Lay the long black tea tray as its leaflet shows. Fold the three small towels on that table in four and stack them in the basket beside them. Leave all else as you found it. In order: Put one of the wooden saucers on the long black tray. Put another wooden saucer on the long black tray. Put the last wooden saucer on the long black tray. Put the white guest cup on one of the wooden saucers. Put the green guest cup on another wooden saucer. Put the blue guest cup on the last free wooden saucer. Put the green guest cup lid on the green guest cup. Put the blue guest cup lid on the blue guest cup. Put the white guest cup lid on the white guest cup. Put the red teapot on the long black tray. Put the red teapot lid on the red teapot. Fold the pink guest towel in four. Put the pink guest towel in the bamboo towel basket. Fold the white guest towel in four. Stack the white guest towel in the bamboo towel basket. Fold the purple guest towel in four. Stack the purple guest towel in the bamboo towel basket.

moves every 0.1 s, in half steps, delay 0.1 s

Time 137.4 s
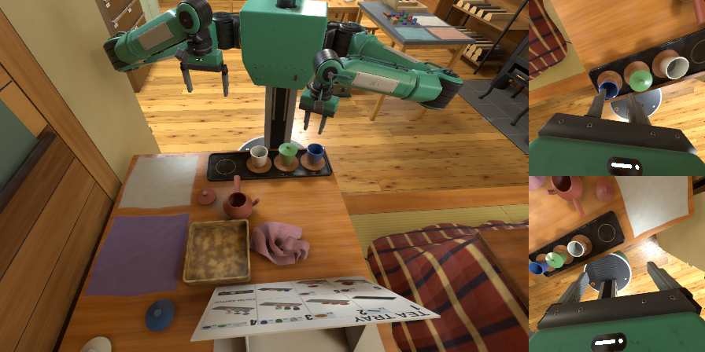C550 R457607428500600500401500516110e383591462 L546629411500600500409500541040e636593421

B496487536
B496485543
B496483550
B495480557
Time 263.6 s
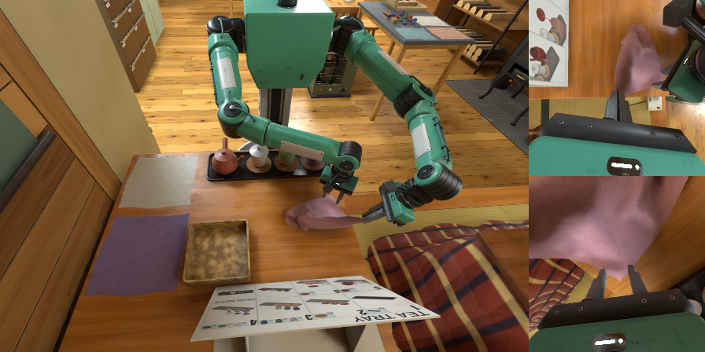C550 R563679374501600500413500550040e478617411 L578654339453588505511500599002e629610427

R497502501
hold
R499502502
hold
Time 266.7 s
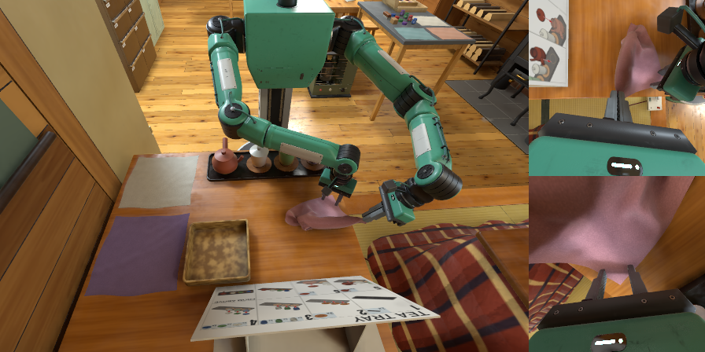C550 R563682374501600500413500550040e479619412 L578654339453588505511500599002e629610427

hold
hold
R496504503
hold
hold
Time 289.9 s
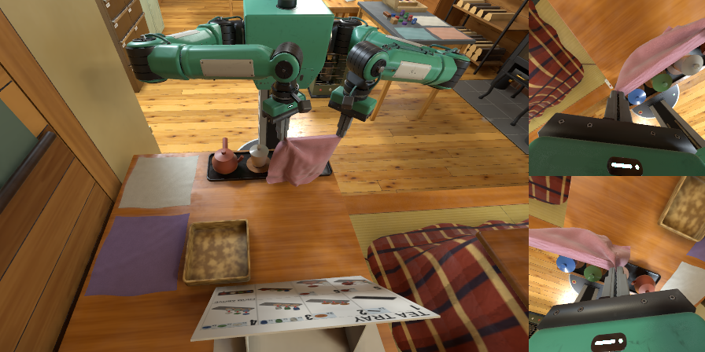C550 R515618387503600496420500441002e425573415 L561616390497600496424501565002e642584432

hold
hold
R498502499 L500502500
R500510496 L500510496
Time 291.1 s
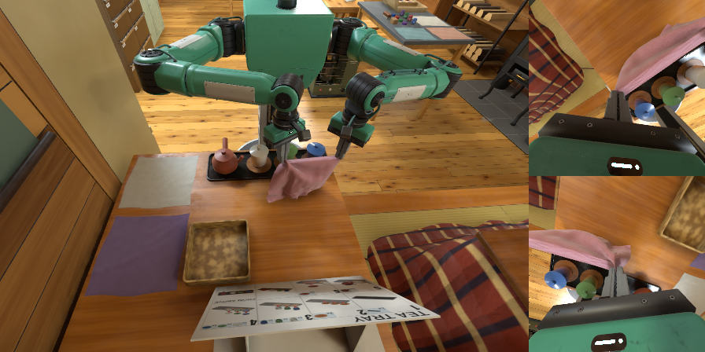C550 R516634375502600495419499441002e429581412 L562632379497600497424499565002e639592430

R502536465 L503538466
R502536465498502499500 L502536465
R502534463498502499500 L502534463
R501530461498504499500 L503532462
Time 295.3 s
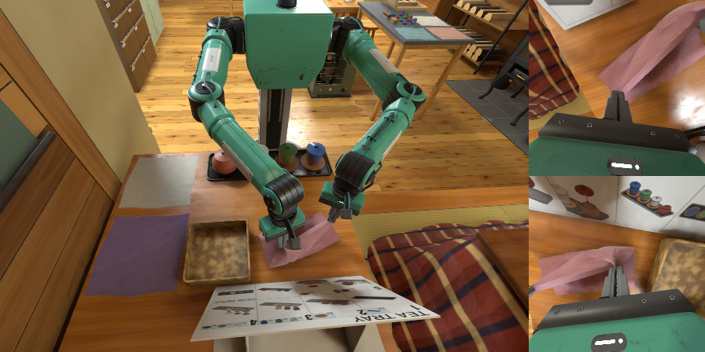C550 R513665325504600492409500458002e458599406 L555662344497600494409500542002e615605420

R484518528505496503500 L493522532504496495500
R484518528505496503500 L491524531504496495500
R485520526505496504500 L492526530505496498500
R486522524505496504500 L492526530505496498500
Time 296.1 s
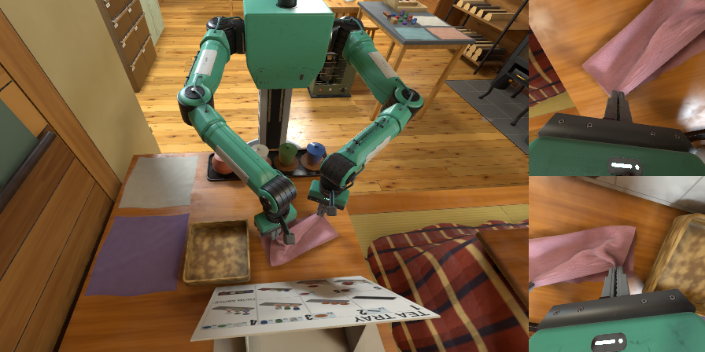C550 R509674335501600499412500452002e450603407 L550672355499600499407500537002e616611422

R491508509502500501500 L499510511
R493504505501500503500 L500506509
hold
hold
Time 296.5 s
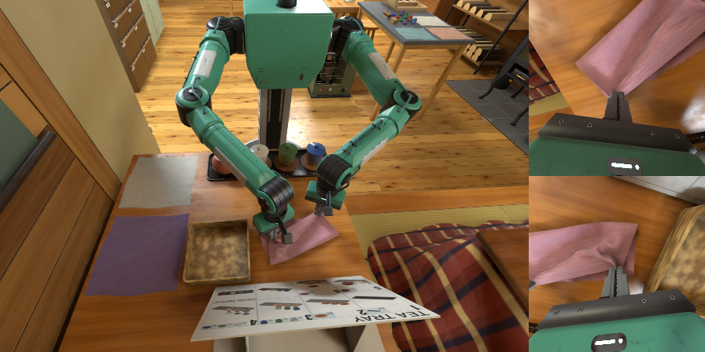C550 R508676337500600500413500451002e450604408 L549674356499600499407500537002e616612422

hold
R495500502499500502500 L503500504
R494502504 L502504505504500497500
R492504503499498502500 L499508506
R492508503 L499510506
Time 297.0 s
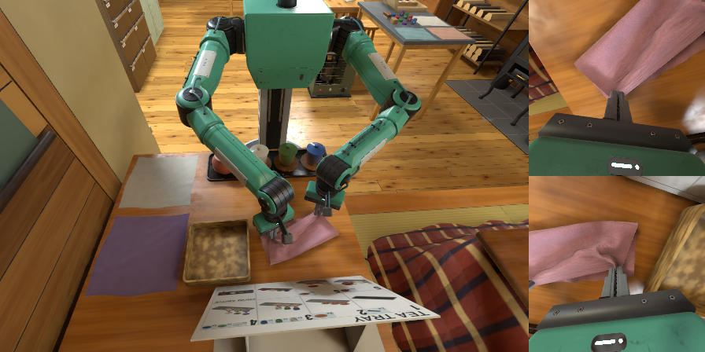C550 R508677337500600500413500450002e450604408 L549675356500600500407500537002e615613422

R492508503497498501500 L499510506
R492508503497498501500 L499510506
R493506501499498502500 L499508506
R495504502499498502514 L499506506
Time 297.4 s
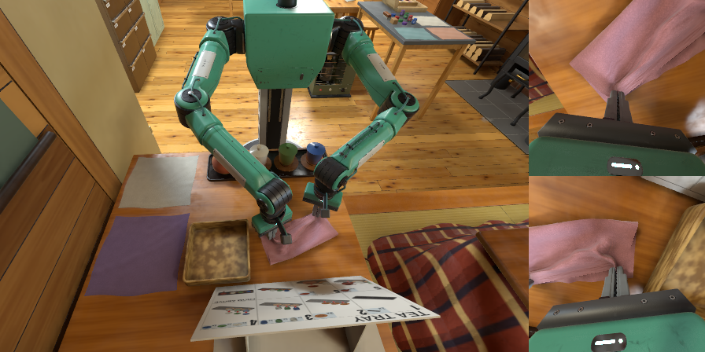C550 R507679337500600500414500449002e449605408 L548677357500600500407500537002e614614422

R495500502499500502510
hold
R501498503
R503498504500498500514
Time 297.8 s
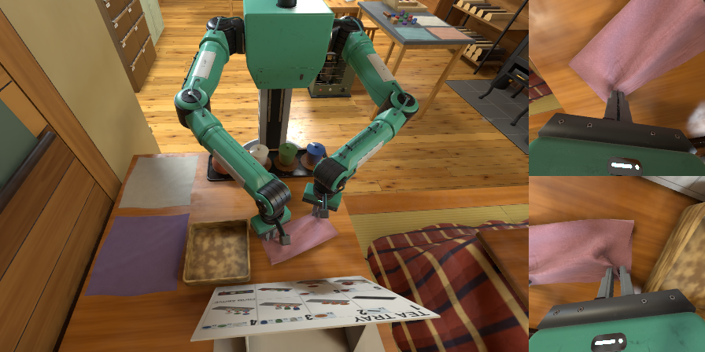C550 R506680337499600500414499449012e449605408 L548678357500600501407500537002e614614422

hold
hold
hold
R501498503500500500514
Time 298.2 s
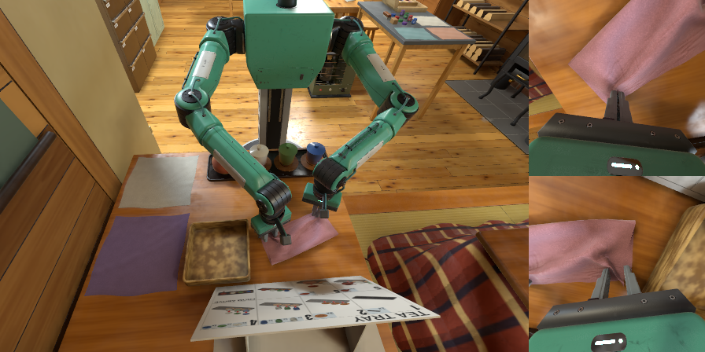C550 R507680337500600500415499448026e449605408 L548678357500600501407500537002e614614422

hold
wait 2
R499496502 L503498504
R499492502 L505498504
R501488503 L509498504e503494499
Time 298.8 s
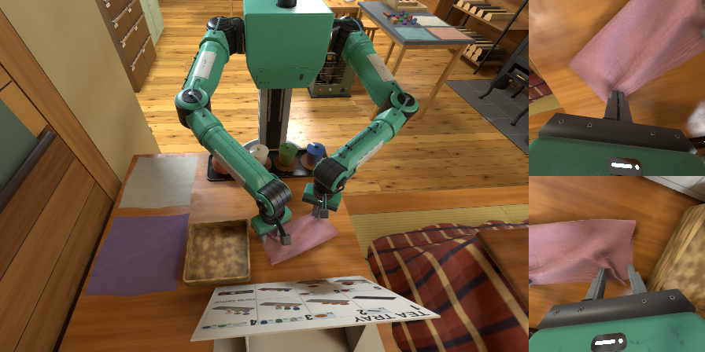C550 R507680337500600500415500448040e449605408 L549678358501600501407500537002e615614422

R501486503 L511498505
R501484503 L509496504
R501480503 L506498505500500500512
R501476503
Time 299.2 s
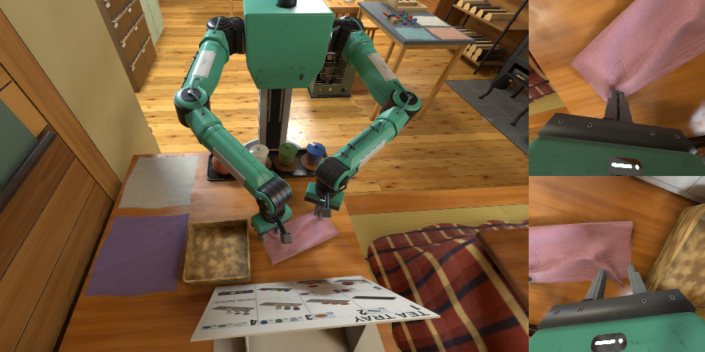C550 R507677338500600500415500448040e448604408 L550678358500600501407500537006e617613422

R499474502 L501498503500500500514
R500476504500502500500
R500476504 L499498502499500502512
R501480503
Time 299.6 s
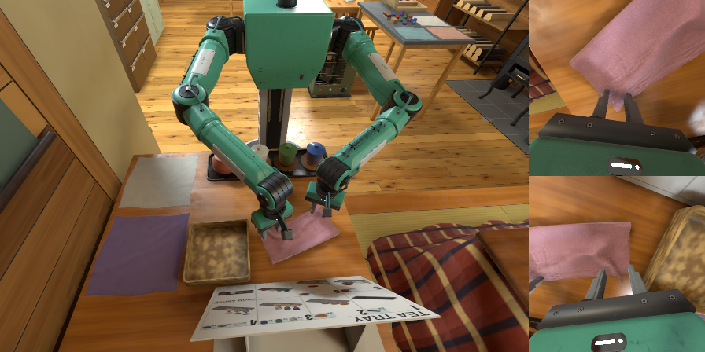C550 R507672338500600500414500449040e447601408 L551678358500600501407500537038e617613423

R500484500
hold
hold
R500498504
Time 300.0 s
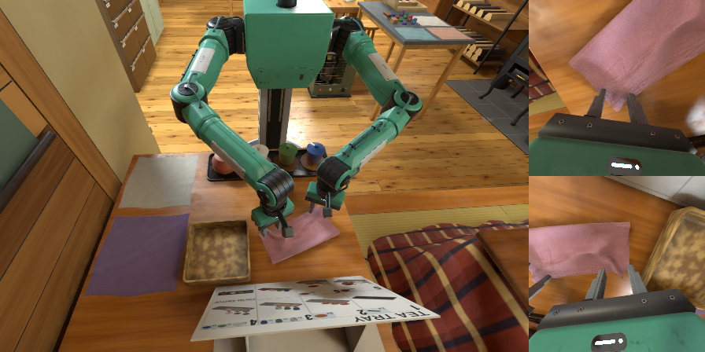C550 R507670337500600500414499449040e447600407 L551678358500600500407500537041e617613423

hold
L501496503
R501494503 L501492503
R502488501 L501486503
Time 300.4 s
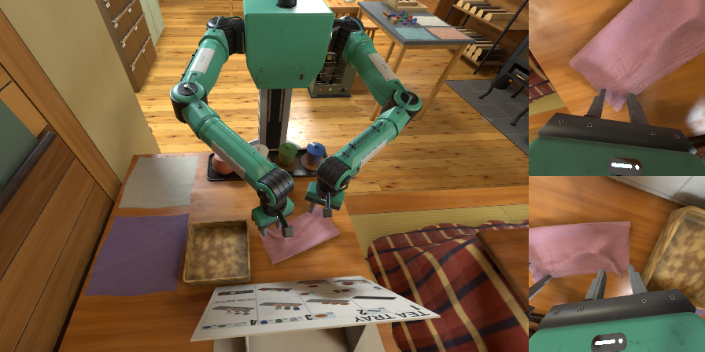C550 R507670338500600500414500449040e447600407 L551678358500600500407500537041e617613423

R504480502 L503474504
R505474503501498498500 L506464505499502497500
R510470503 L508460506
R514472503 L507460508
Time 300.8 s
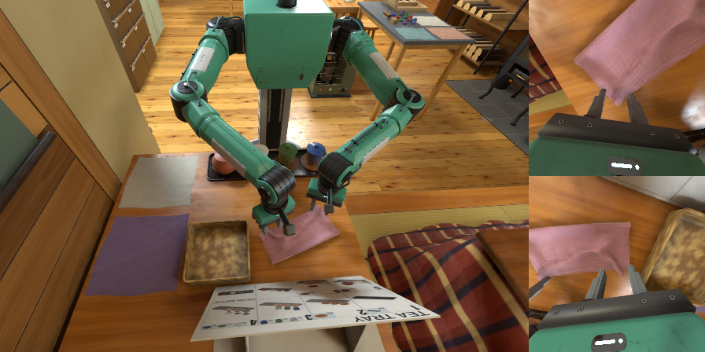C550 R508665338500600500415500448040e448598407 L552672359501600500407501538041e619610423

R521476502498502499500 L510458516499502502500
R526482502500504500500 L511452523496506503500
R528486502500506500500 L516446535494510504500
R529488501500506500500 L518442545494514504500e549476518
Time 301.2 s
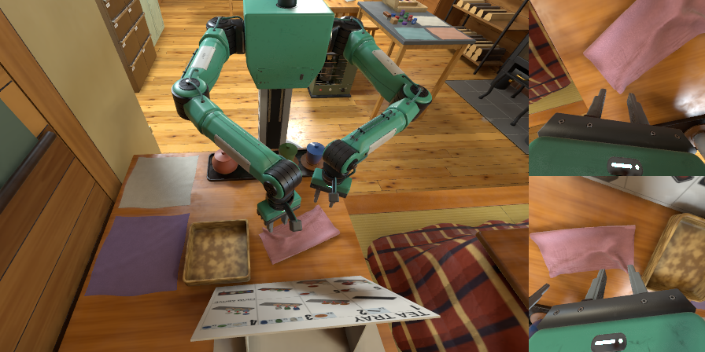C550 R513661337501600500414501450040e452596407 L554662363499600498409500541041e626606425

R529490501500506500500 L520438550494516504500e552474521
R530492502500506500500 L518438549494516504500e549474522
R530494502498506499500 L518440549495516506500
R529496501498506499500 L518440549495516506500
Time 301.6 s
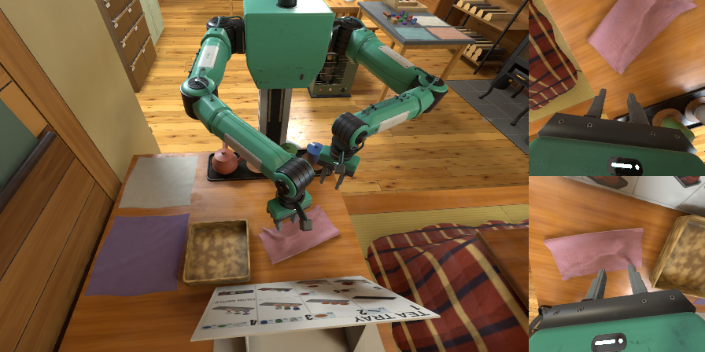C550 R520660337501600500411501454040e458596406 L558650373496600492414500551041e638600430

R529494501500506500500 L519440552494516504500
R529494501500506500500 L519442552494516504500
R526494502500506500500 L517446546496514505500
R521494502500506500500 L515454538496512503500
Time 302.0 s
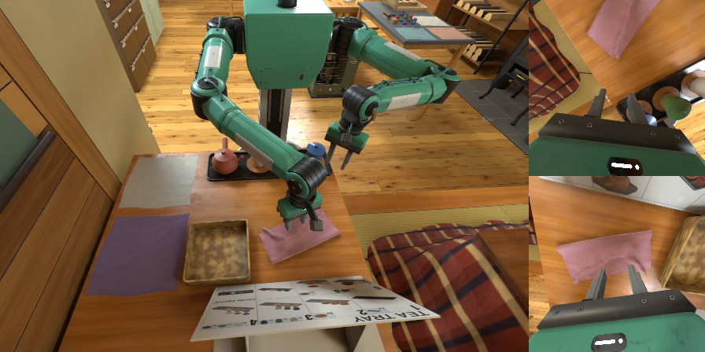C550 R526659337501600500409501458040e465596406 L562637384491599488421500561041e648596436

R515496501 L507468526497510501500
R508498502 L504478515497506501500
L500490509
hold
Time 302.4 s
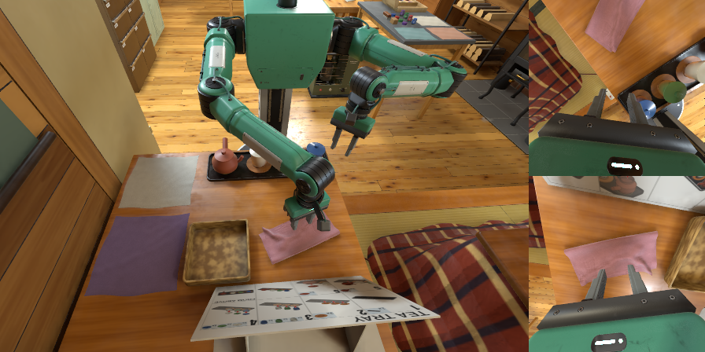C550 R529659337501600500408501460040e467595406 L564631389489598486425501566041e650595438

hold
L499498502
hold
R498500504
R500504504
R500508504
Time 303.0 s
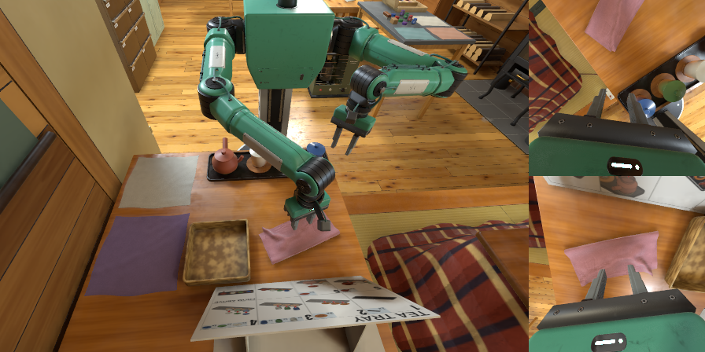C550 R529659337501600500408501460040e467596406 L564631389489598486424501565041e651595438

R500508504
R498508504
R500510504
R499510506
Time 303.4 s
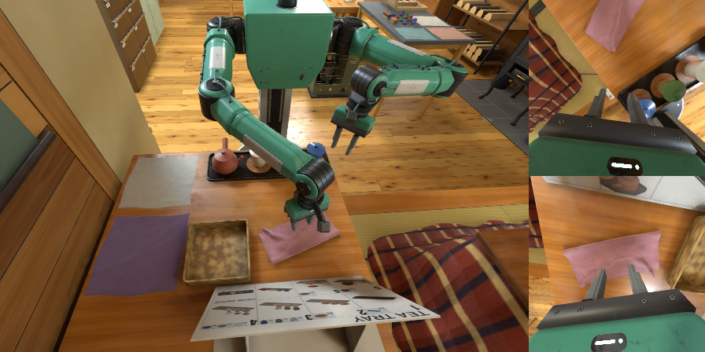C550 R530662337501600500408501460040e468597406 L564631389489598486424501565041e651595438

R499508506
R498508504
R500508504499502502500
R500508504
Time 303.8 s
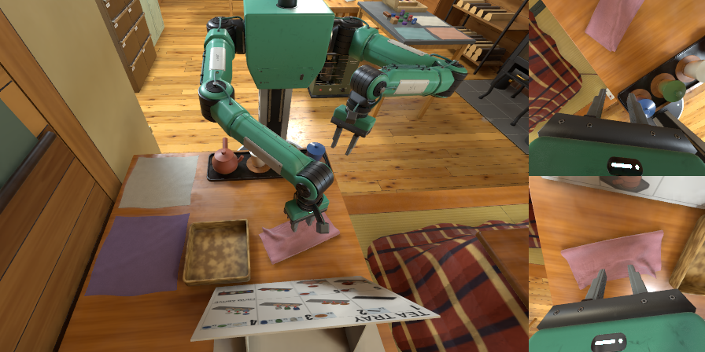C550 R530664338500600500408500461040e468598406 L564631389489598486424501565041e651595438

R500508504
R498508504
R499508506
R499508506
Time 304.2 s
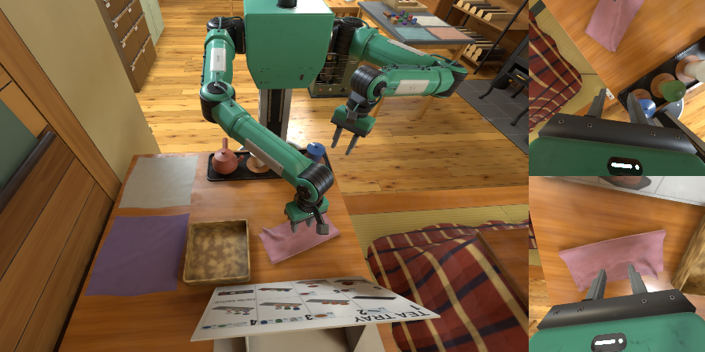C550 R530666338500600500408500461040e468599406 L564631389489598486424501565041e651595438

R500508504
R500510504
R500510504
R498508504
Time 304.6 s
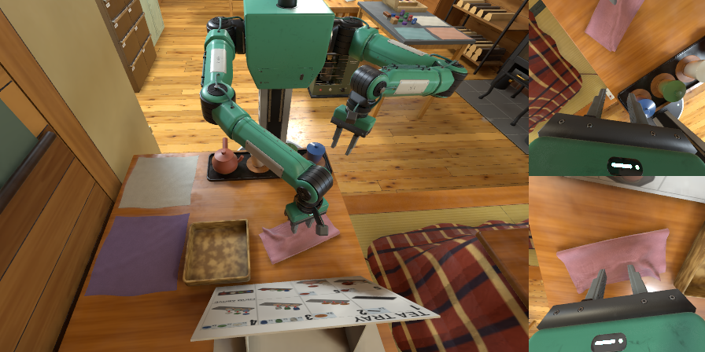C550 R530669339500600500408500461040e468601407 L564631389489598486424501565041e651595438

R500508504
R499508506
R499508506
R498508504
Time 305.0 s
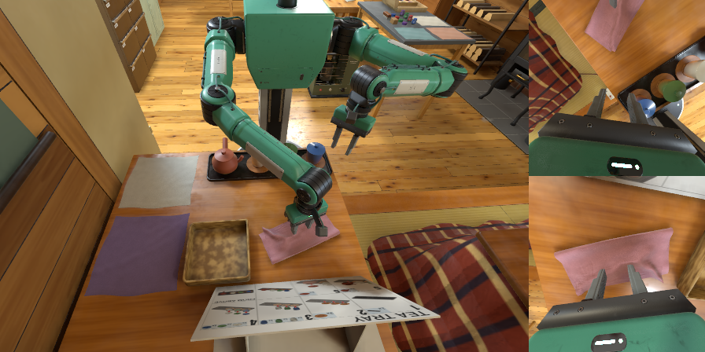C550 R531671339500600500408500461040e468602407 L564631389489598486424501565041e651595438

R500508504
R500508504
R499508506
R497510505
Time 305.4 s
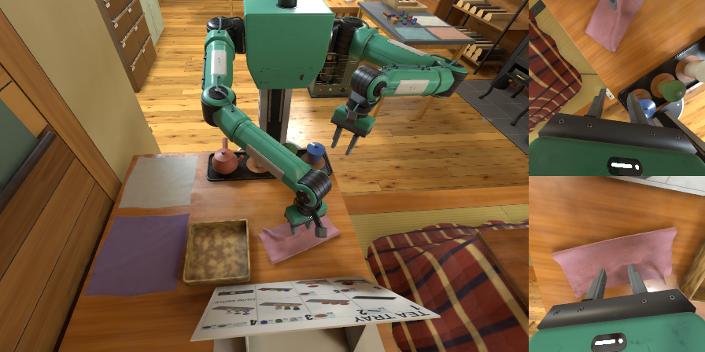C550 R531673340500600500408500461040e468603407 L564631389489598486424501565041e651595438

R498510504
R500508504
R500508504
R498508504
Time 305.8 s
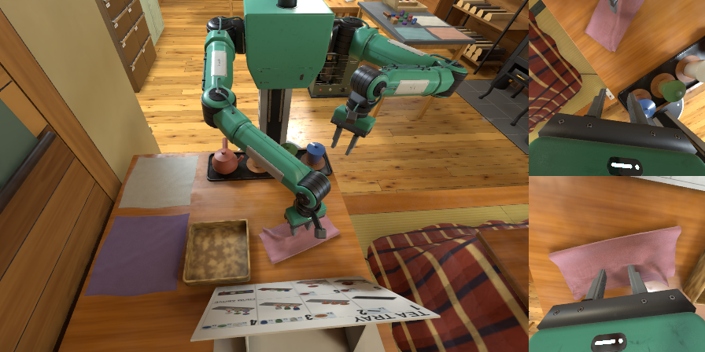C550 R531676340500600500408500461040e468604407 L564631389489598486424501565041e651595438

R498508504
hold
hold
hold
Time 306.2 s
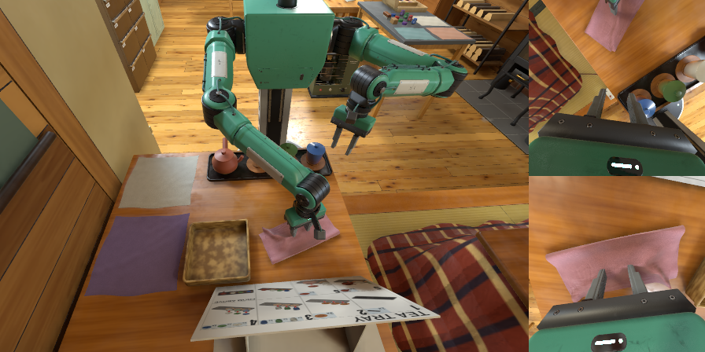C550 R531677340500600500408500461040e468605407 L564631389489598486424501565041e651595438

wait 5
R498500504
hold
R496502503
hold
R499502502
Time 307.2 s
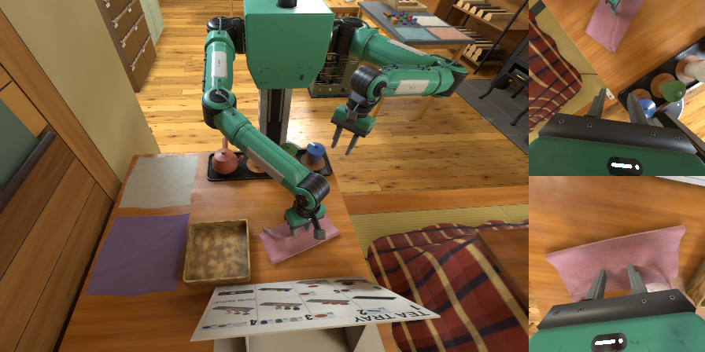C550 R531678341500600500408500461040e468605407 L564631389489598486424501565041e651595438

hold
R498502504
hold
R499502502
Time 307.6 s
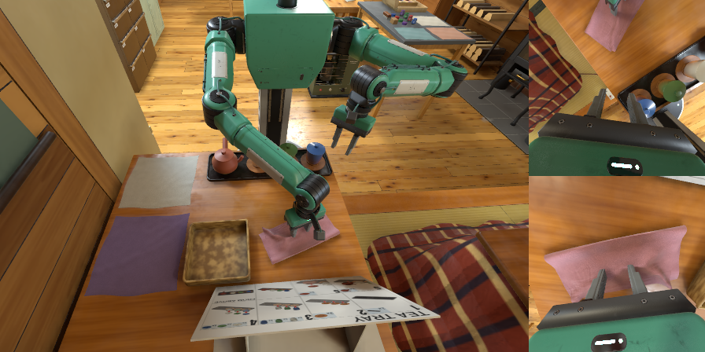C550 R531678341500600500408500461040e468606407 L564631389489598486424501565041e651595438

R499502502
hold
R496500503
R498502504
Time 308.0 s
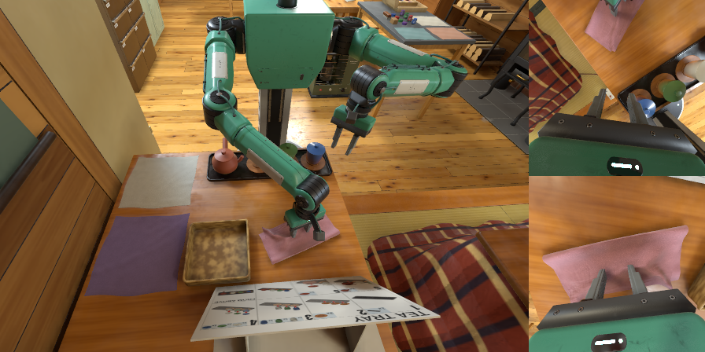C550 R531679341500600500408500461040e468606407 L564631389489598486424501565041e651595438

R499502502
R499502502
hold
R496500503
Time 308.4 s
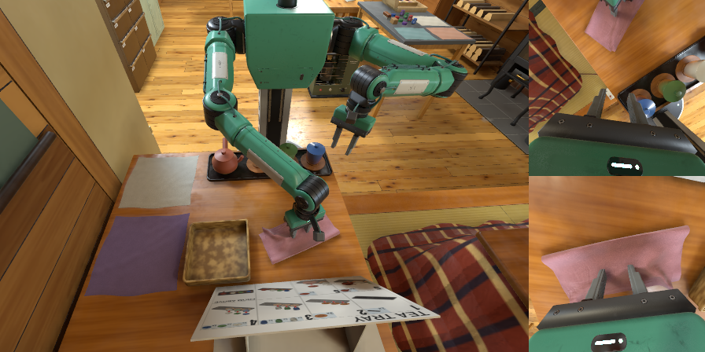C550 R531680341500600500408500461040e469606407 L564631389489598486424501565041e651595438

R497500501
R499502502
hold
R498502504
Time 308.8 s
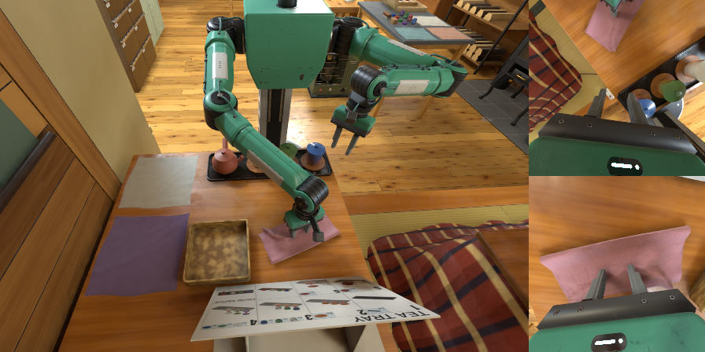C550 R531681341500600500408500461040e469607408 L564631389489598486424501565041e651595438

hold
R497502501
hold
R499500502
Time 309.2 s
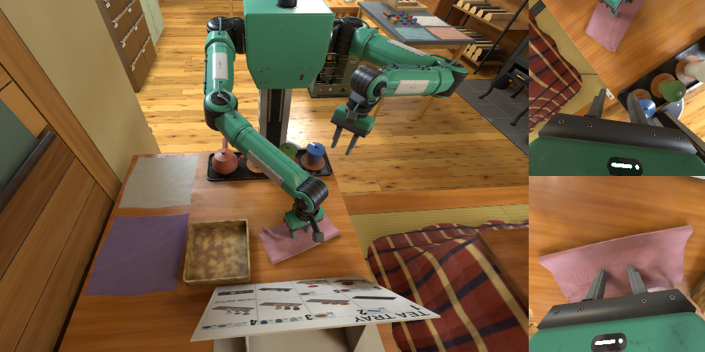C550 R531681340500600500408500461040e469607408 L564631389489598486424501565041e651595438

R498500504
R498502504
hold
R499502502
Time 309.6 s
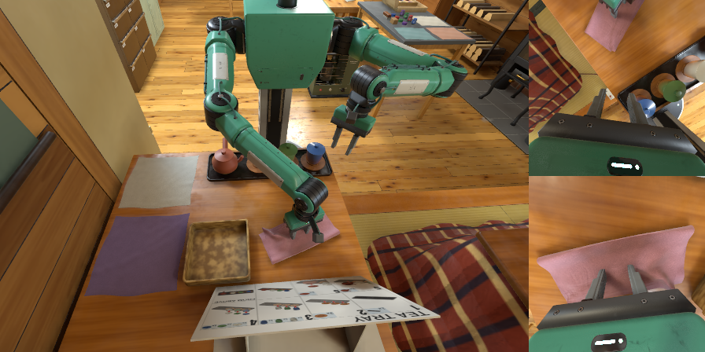C550 R531682341500600500408500461040e469608408 L564631389489598486424501565041e651595438

hold
R499498502
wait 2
R498498504
hold
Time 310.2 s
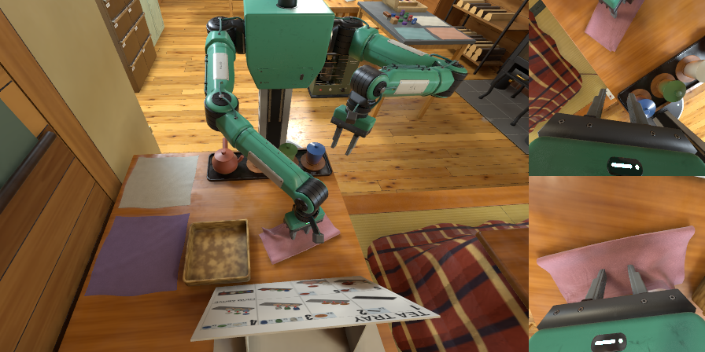C550 R531682341500600500408500461040e469608408 L564631389489598486424501565041e650595438

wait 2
R496500503
R496502503
hold
R499504502
hold
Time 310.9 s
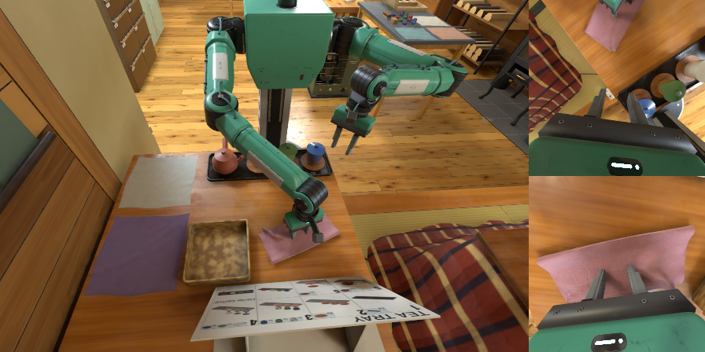C550 R531682340500600500408500461040e469608408 L564631389489598486424501565041e651595438

R498504504500500500491
hold
hold
hold
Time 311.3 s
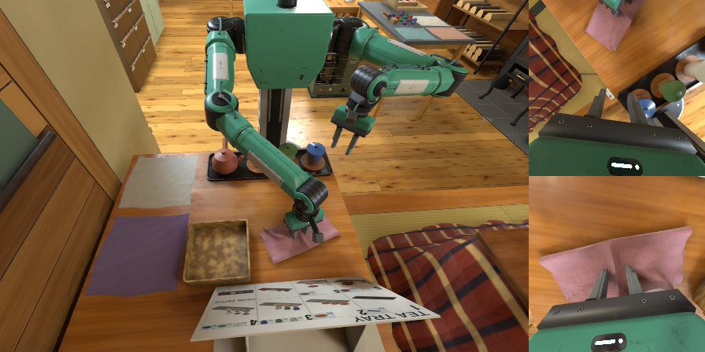C550 R531682341500600500408500461032e469608408 L564631389489598486424501565041e650595438

R496506503500500500492
hold
R496504503500500500492
hold
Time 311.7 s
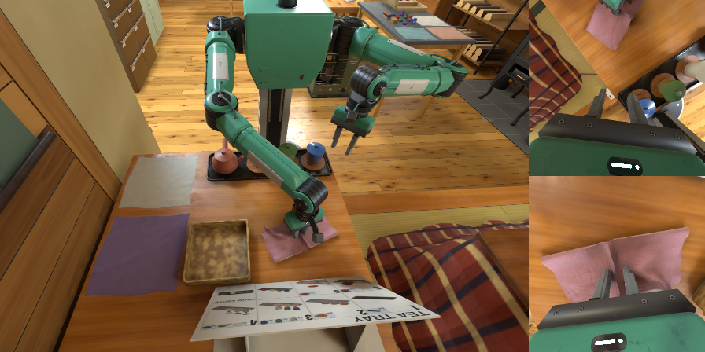C550 R531682341500600500408500461016e469608408 L564631389489598486424501565041e650595438

R498504504500500500493
hold
R499506502500500500495
R498504504500500500495
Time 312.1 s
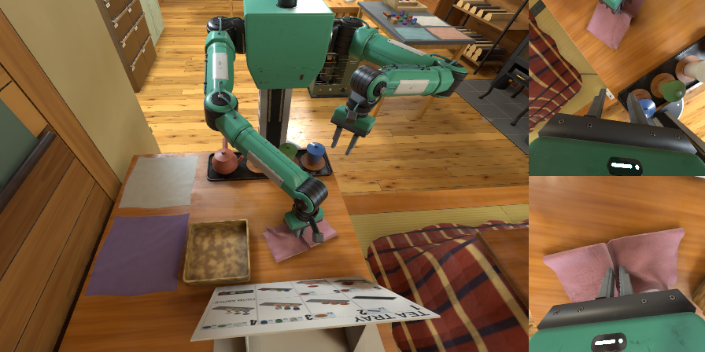C550 R531682340500600499408500461006e469607408 L564631389489598486424501565041e650595438

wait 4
R498504504
hold
R498506504500500500490
hold
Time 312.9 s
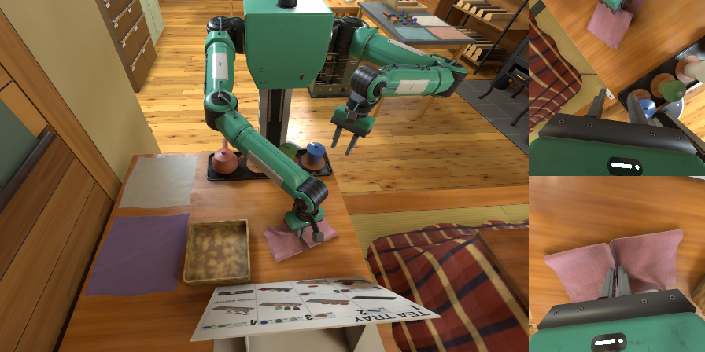C550 R531682341500600499408499461004e469607408 L564631389489598486424501565041e650595438

R496504503
hold
R498506504
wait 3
R498496504
R498490504
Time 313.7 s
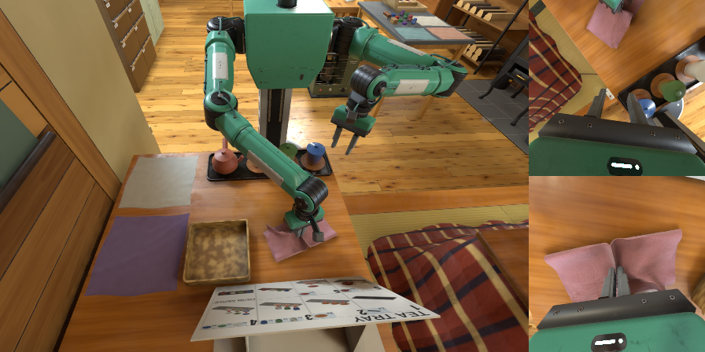C550 R531681340499600499408499461004e468607408 L564631389489598486424501565041e650595438

R498478504503500499500
R498466504
R496456503
R496452503
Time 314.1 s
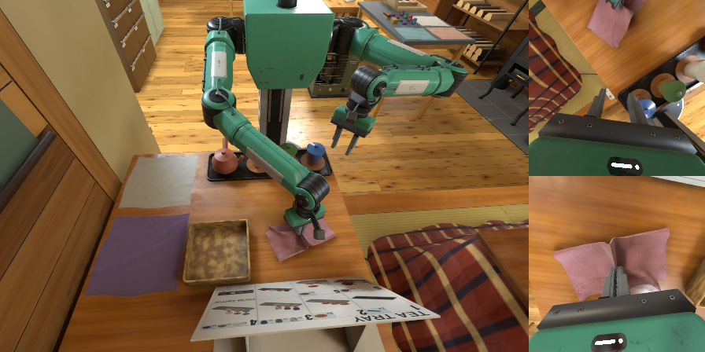C550 R531675340500600500408500461003e467604407 L564631389489598486424501565041e650595438

R497452501
R497454501
R494452499
R489454499
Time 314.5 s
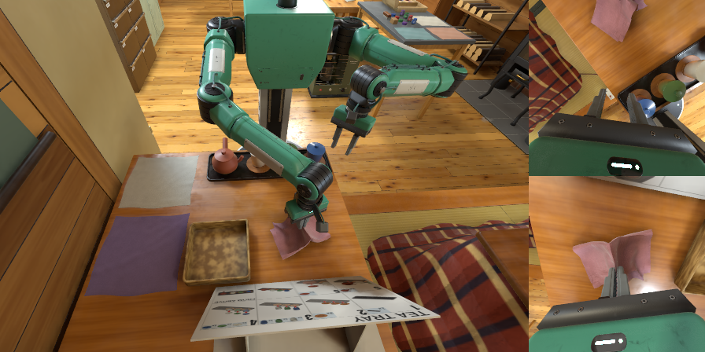C550 R530665340500600500408500461003e465598406 L564631389489598486424501565041e651595438

R484456497501502498500
R479458492501506498500
R475464488498514499500
R470468483496520500500
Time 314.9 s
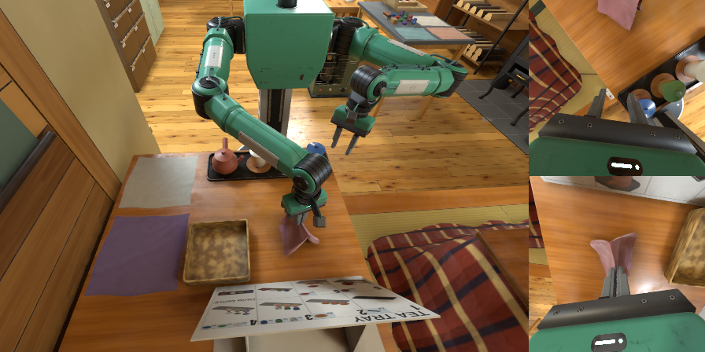C550 R526656338501600500406500466003e462594406 L564631389489598486424501565041e651595438

R466474483496520500500
R464478482496520498500
R463480480496520498500
R461480479496520500500
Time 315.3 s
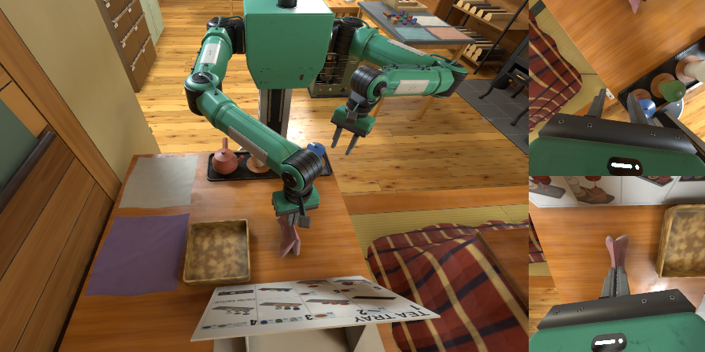C550 R519651333501600497402500481003e458592406 L564631389489598486424501565041e651595438

R466482483496518500500
R471484486496514498500
R478488491498510499500
R487492496497506501500
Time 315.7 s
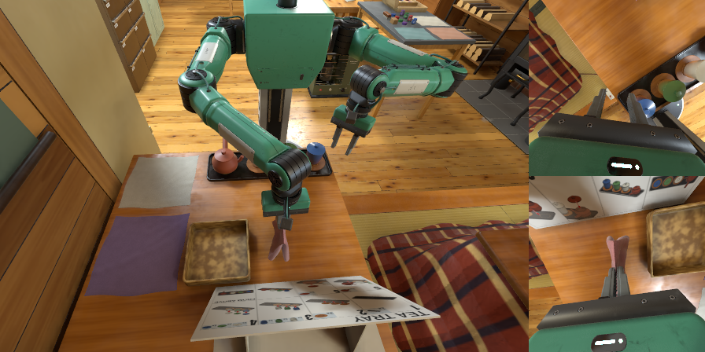C550 R513648329501600494400501491003e455590406 L564631389489598486424501565041e651595438

R494496499497504501500
hold
hold
hold
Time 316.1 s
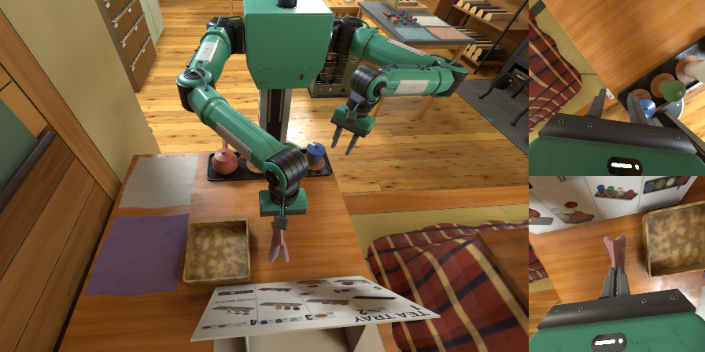C550 R512648329501600493400500493003e454590406 L564631389489598486424501565041e651595438

hold
hold
hold
hold
